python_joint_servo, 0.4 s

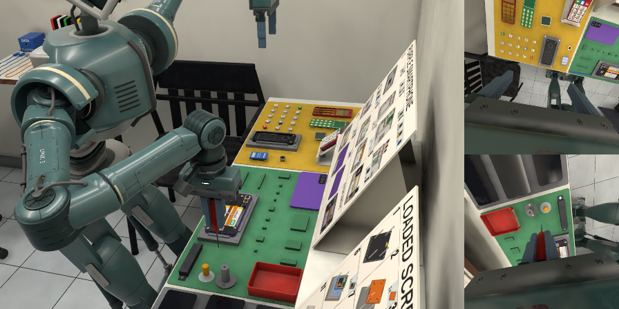R joints 73 61 -69 120 -94 99 -31, 393 -251 132, 1 1 -100, -100 3 -1, 14. L joints -12 123 30 109 125 -92 32, 365 337 321, 0 0 -100, 0 -100 0, 110. Torso joints 362. Base. Camera 698 -992 759, -28 81 -51, 95 29 -7
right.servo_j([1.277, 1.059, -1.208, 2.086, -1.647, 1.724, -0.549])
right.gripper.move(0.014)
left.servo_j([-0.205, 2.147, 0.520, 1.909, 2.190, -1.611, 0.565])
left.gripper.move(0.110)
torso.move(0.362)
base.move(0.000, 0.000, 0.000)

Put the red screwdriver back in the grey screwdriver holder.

right.servo_j([1.306, 1.098, -1.240, 2.009, -1.640, 1.696, -1.516])
right.gripper.move(0.000)
